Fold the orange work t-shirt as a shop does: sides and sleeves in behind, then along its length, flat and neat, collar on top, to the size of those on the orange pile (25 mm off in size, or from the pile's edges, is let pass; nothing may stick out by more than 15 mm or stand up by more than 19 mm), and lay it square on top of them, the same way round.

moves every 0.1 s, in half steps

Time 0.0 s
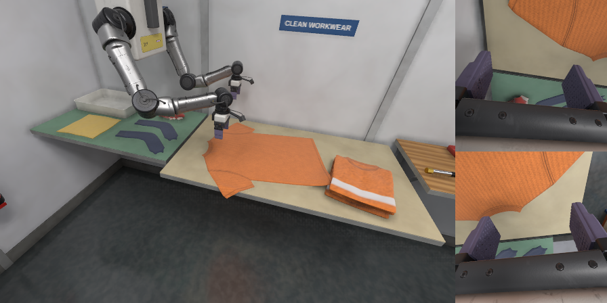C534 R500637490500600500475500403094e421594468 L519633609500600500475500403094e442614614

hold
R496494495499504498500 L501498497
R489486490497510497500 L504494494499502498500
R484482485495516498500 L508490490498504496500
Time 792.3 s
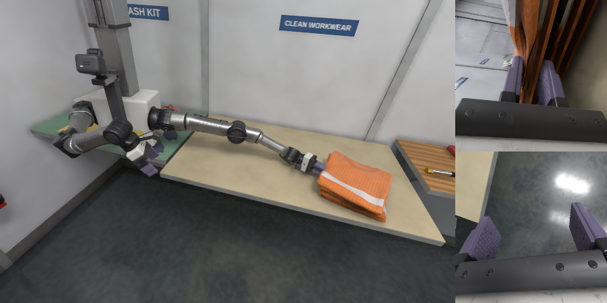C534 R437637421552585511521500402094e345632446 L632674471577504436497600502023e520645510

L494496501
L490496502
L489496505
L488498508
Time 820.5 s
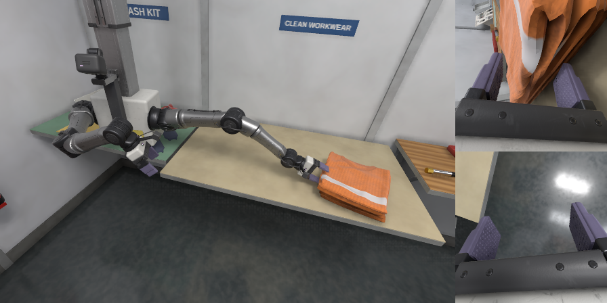C534 R437637421552585511521500402094e345632446 L625670458591531473470595508069e513618488

hold
hold
hold
L500506500499500498500
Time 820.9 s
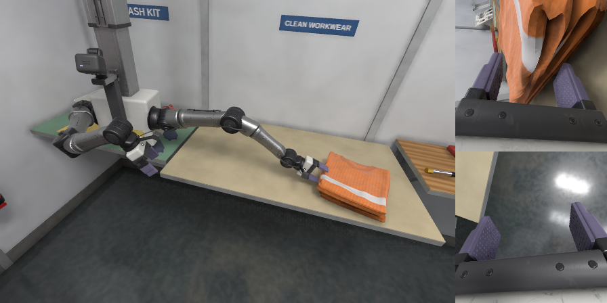C534 R437637421552585511521500402094e345632446 L625670457591531473471595508069e513617488

L498512501498498496500
L496514502497498495500
L494510501498500492500
L488508503498500492500
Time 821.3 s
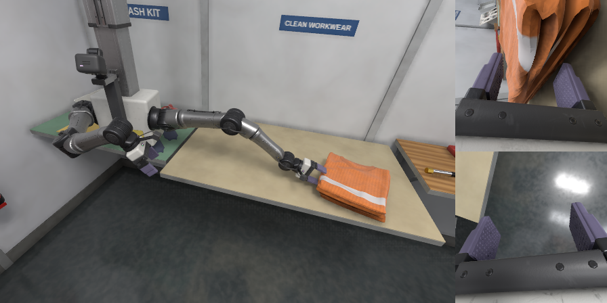C534 R437637421552585511521500402094e345632446 L624673458593526474475596507069e513619487

L483500506498500492500
L482492504498500490500
L486484502496500491500
L494480501497500495500
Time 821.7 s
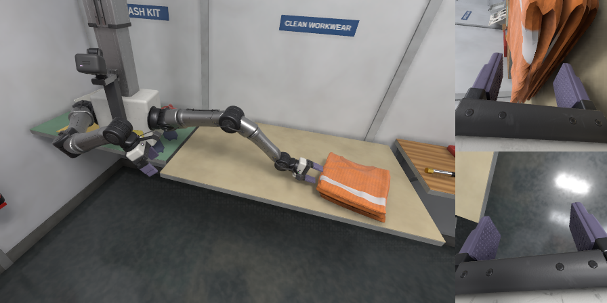C534 R437637421552585511521500402094e345632446 L620671459594519473481598505069e511615485

L500480500498500496500
L502486499
hold
hold
hold
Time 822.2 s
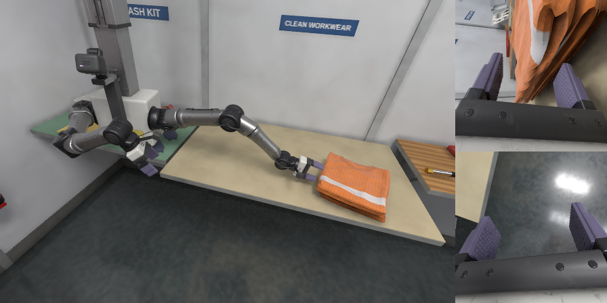C534 R437637421552585511521500402094e345632446 L620668459595518473483598504069e511614485

L506500499501500497500
L513498499
L515500500
L514500498
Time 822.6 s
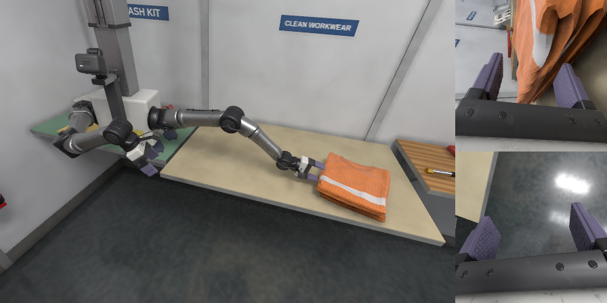C534 R437637421552585511521500402094e345632446 L623668458595517473484599505068e512616486

L514502498
L514500498
L513500500
L511500499
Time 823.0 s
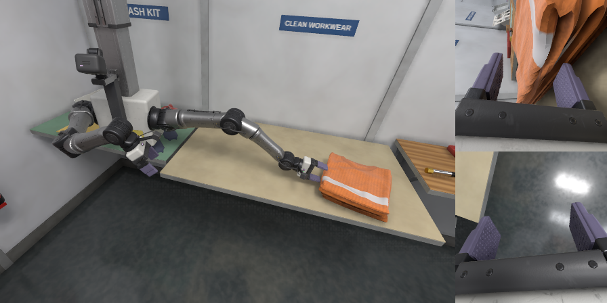C534 R437637421552585511521500402094e345632446 L625668458595517473484599505068e513619487

L511500499
L509500500
Le497506499
L503500501
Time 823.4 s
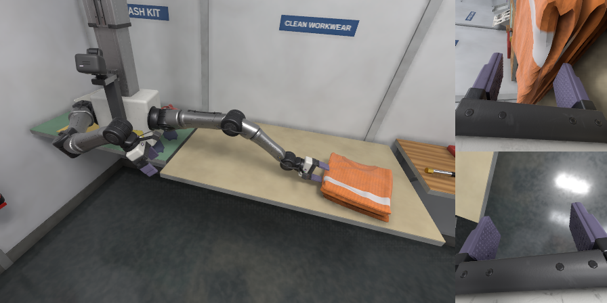C534 R437637421552585511521500402094e345632446 L627668458595517473484599505068e513621488

hold
hold
L498502501499502498500
L496506500
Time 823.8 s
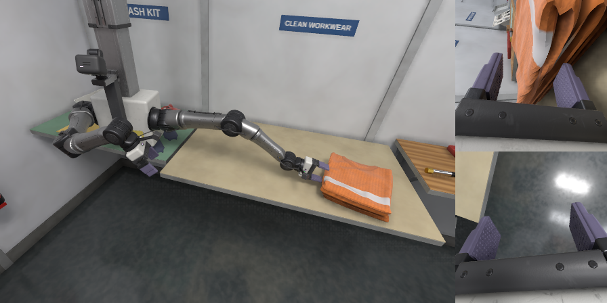C534 R437637421552585511521500402094e345632446 L627668458595516472484599505069e513621488

L498506501500500496500
L502502499500500496500
L506498499
L510492498
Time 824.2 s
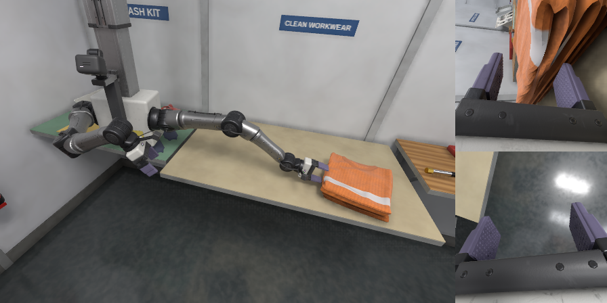C534 R436637421552585511521500402094e345632446 L627669458595514472486599505069e514623488

L514492498
L516492497
L514494498
L513496499
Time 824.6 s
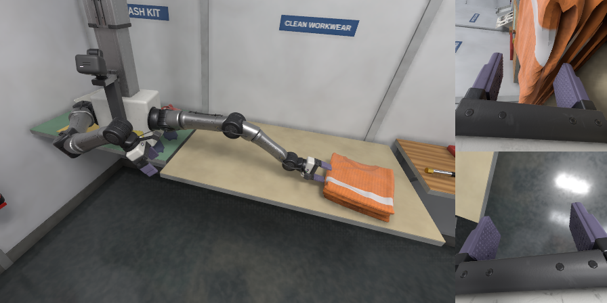C534 R437637421552585511521500402094e345632446 L630667457595515472486599505069e515626489

L506496499499500498500
hold
L502500499
hold
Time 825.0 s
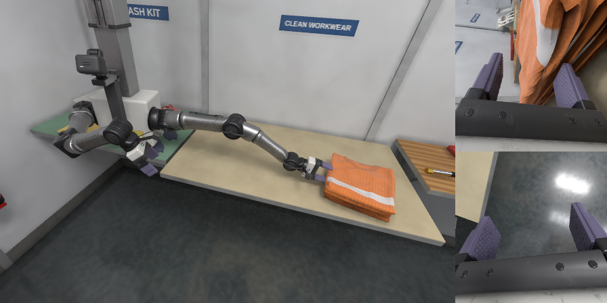C534 R437637421552585511521500402094e345632446 L631667457595514472487599504069e515627490

hold
L480496505
L461492511
L451486514
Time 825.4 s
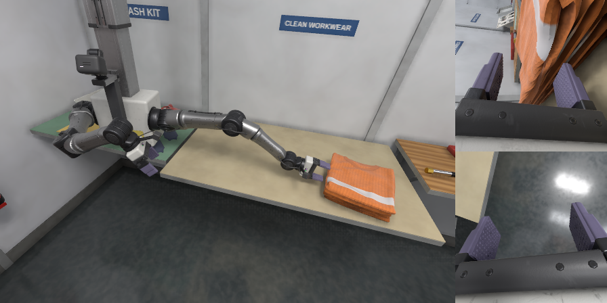C534 R437637421552585511521500402094e345632446 L626666458595514472487599504069e513620489

L453482517503500501500
L464470517511502499500
L479460516519504498500
L485452516525506497500e476454487
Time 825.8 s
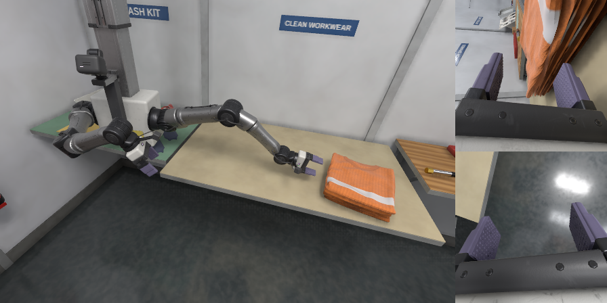C534 R437637421552585511521500402094e345632446 L618660462595515471487598512069e509607487

L486448517527506496500e474454488
L484446518527508496500e474452492
L484444518530508497500e475450498
L489442518531508497500e477454506
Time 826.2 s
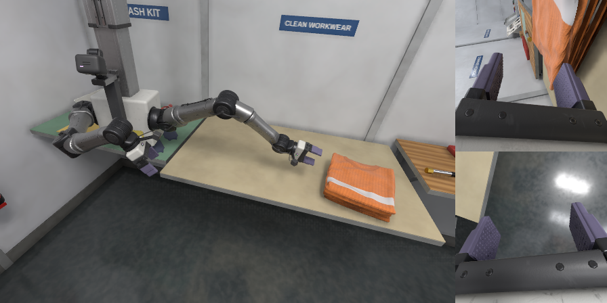C534 R437637421552585511521500402094e345632446 L615649466593520470491594533069e503596485

L491442519531510495500e481458515
L494442520530514493500e484460523
L498438519530516493500e487462528
L498438521532516492500
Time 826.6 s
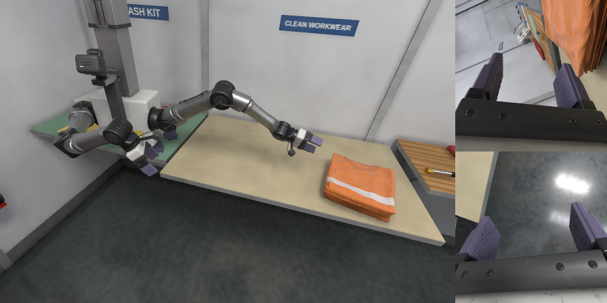C534 R437637421552585511521500402094e345632446 L614635470591523465500584555069e499587490

L498438521532516492500
L498436519532516492500
L498436519532516492500
L497436521533516491500e488468552
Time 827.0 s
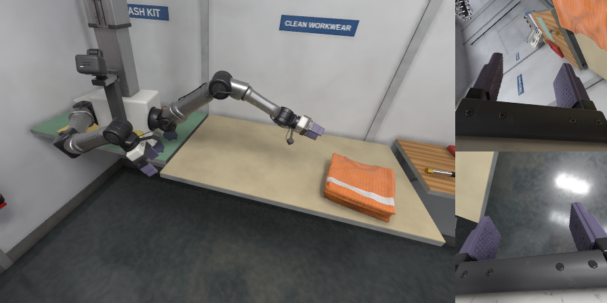C534 R437637421552585511521500402094e345632446 L613621474588527460512568573069e497579500

L497436521534516493500e489474549
L498436521532516492500e489478538
L499438522532514492500e486484508
L497440521532514494500
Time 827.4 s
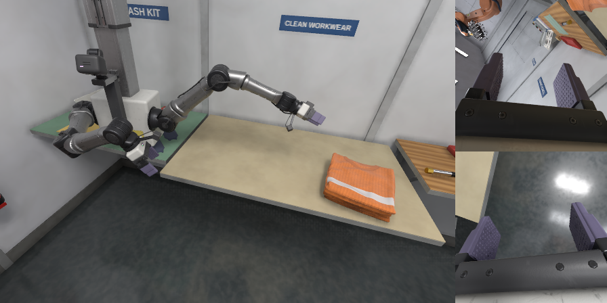C534 R437637422552585511521500402094e345632446 L613608479585532458525547585069e494574507

L496440520532516494500
L498442519532516492500
L498442519530514493500
L498444519528514494500
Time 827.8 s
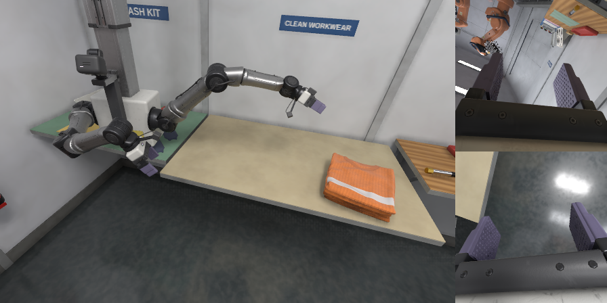C534 R437637421552585511521500402094e345632446 L612595483582538457537524590069e492573503

L497448517527514492500
L499452516525512493500
L499452518523512494500
L499456516523512494500
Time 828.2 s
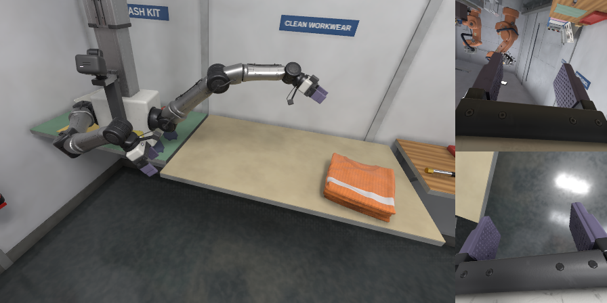C534 R437637421552585511521500402094e345632446 L611583487579543457546504589069e494575503

L499458516522510494500
L500462513520510495500
L499466512518510496500
L499468512515508495500
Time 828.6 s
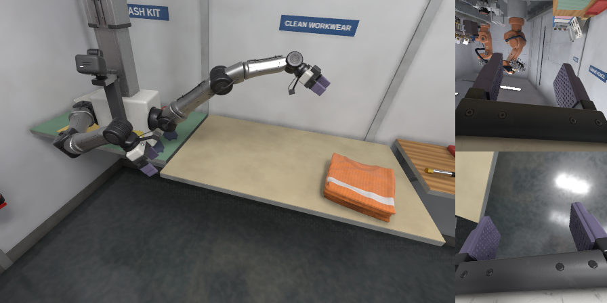C534 R437637421552585511521500402094e345632446 L611575490577547457553489584069e497577507

L500472509514506496500
L500484504508504498500
L501494502
hold
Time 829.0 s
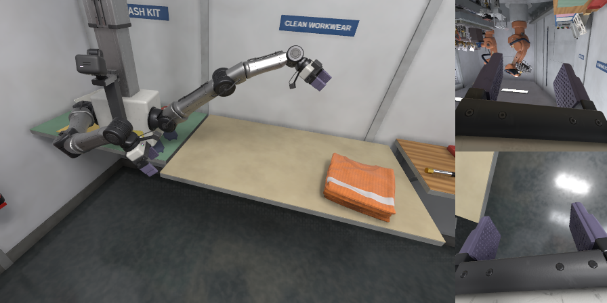C534 R437637421552585511521500402094e345632446 L611571492577549458555483581069e500580509

hold
L497510495494496501526
L497522488487494501500
L496532486484492503500
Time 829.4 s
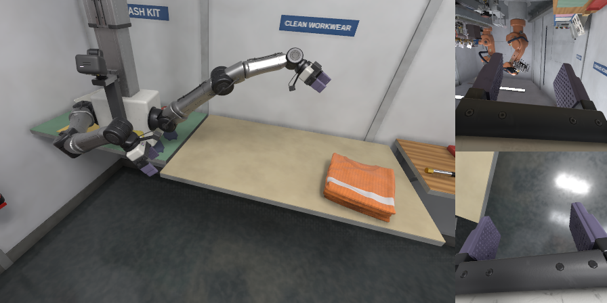C534 R437637421552585511521500402094e345632446 L610573490578547458554487583069e497577507

L495534485483492506500
L495534485482492504500
L496538482480490505500
L495542480478488506500
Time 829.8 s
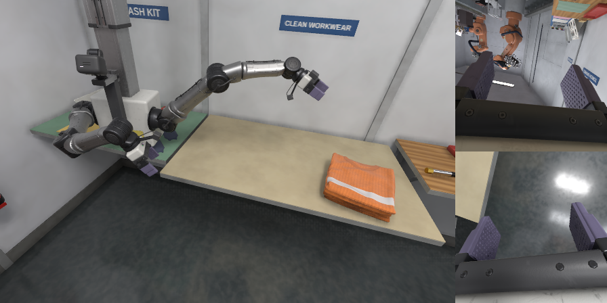C534 R437637421552585511521500402094e345632446 L610581487579543457548501588094e492573503

L493546481477488506500
L493548479475488507500
L494552478475488507500
L494552477474486505500
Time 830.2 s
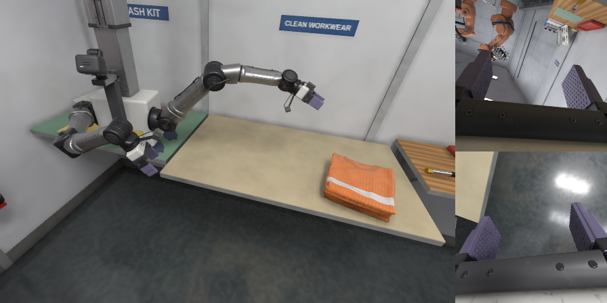C534 R437637421552585511521500402094e345632446 L608592482581539456539520590094e489571501

L494552477472486506500
L494556477470486507500e502492532
L494558477470486507500e509496544
L493556475470486507500e512502536
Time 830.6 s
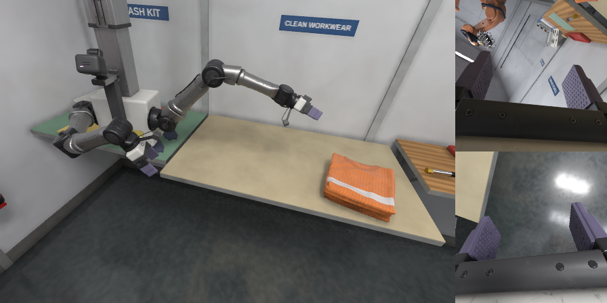C534 R437637421552585511521500402094e345632446 L607604477584533458528541587094e489569507

L493556475470486507500e508510498
L492560473470486507500e502514453
L492560473470486507500e500520428
L493560475468484508500e500524428
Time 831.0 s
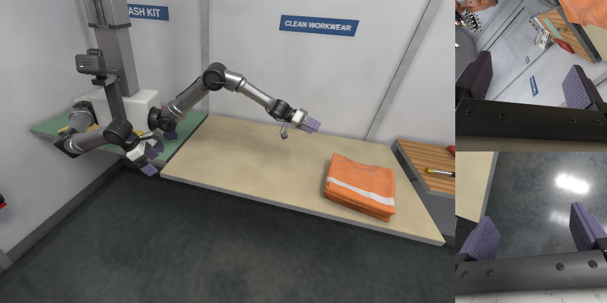C534 R437637421552585511521500402094e345632446 L605617471587528460516561577094e490572499

L494562477468484508500e503530435
L494562477468484506500
L493560475468484506500
L493558475468484508500
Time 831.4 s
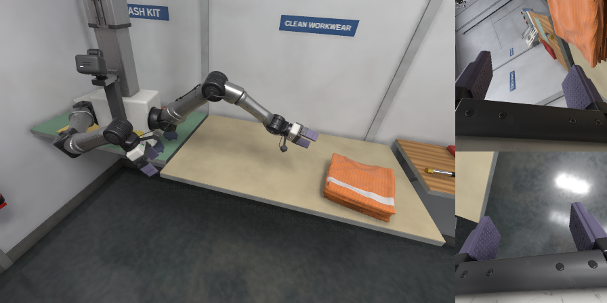C534 R437637421551585511521500402094e345632446 L604630466591523464504579561094e491579486

L493558475468486508500
L497560475470486507500e509538463
L501558473471488504500e512542464
L508558465471490504500e522546477
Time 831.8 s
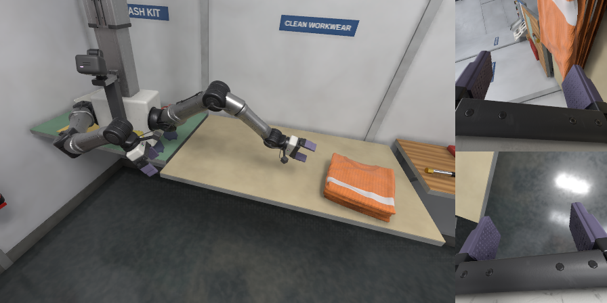C534 R437637421551585511521500402094e345632446 L603643460593520469494591541094e493587479

L518558459471494504500e530552488
L524556461470496503500e532556494
L522552461472496502500
L520550462475496503500
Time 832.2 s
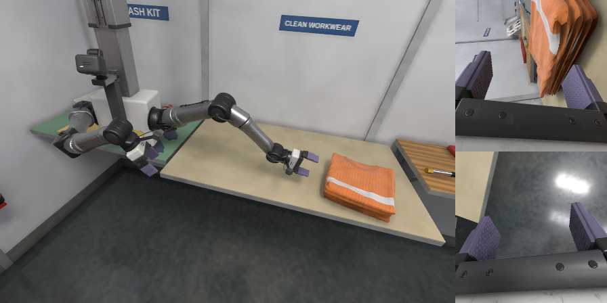C534 R437637421552585511521500402094e345632446 L608656451594515469491598520094e500599477

L519548465477498502500
L517546470480498500500
L517544475485498500500e520554500
L516544482491500500500e524552509
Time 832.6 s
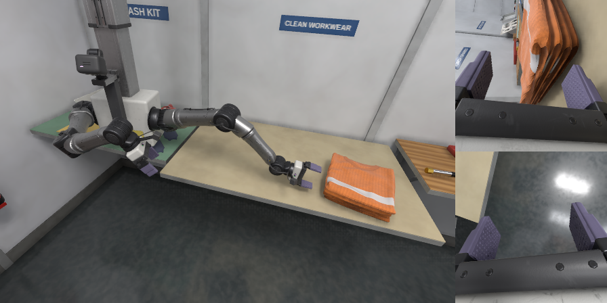C534 R437637421552585511521500402094e345632446 L612666445595511470489599504094e506611477

L516542486497502497500e527550521
L516530491498500496500e523542522
L516516492e517532518
L516508492501502497500e515528517
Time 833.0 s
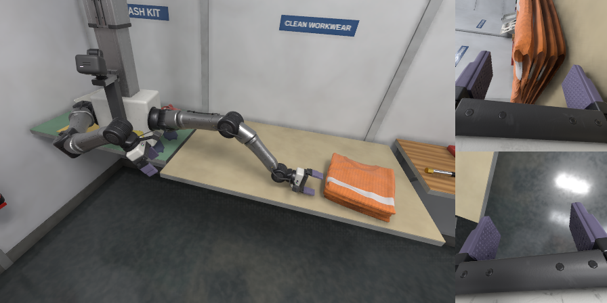C534 R437637422552585511521500402094e345632446 L616673442595509470491600502094e510620481

L516506492e510524517
L515504493500500500500e510522513
L511500495e509516511
L507500497
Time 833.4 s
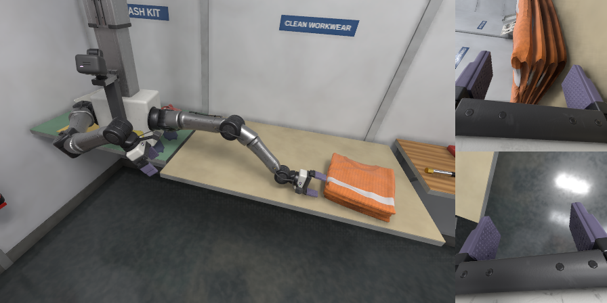C534 R437637421552585511521500402094e345632446 L619673441595508470492600502094e513625484

hold
hold
hold
Le504500514
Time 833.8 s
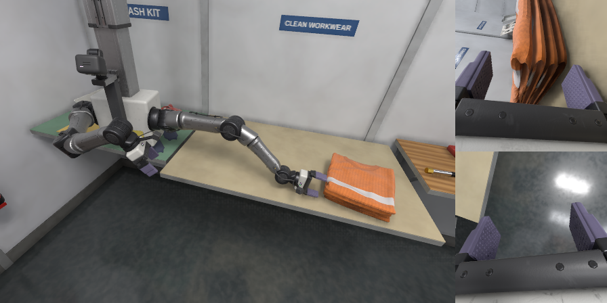C534 R437637421552585511521500402094e345632446 L619673441595508469492600502094e513626485

Le510502526
Le513506529
L500500500e511506528
Le512510530
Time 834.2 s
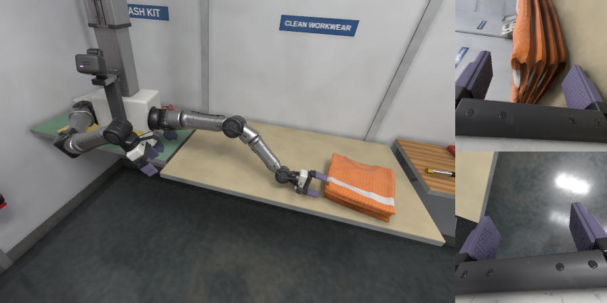C534 R437637421552585511521500402094e345632446 L619673441595508469492600503094e515627490

Le510510526
Le510512526
Le510514526
Le509516529
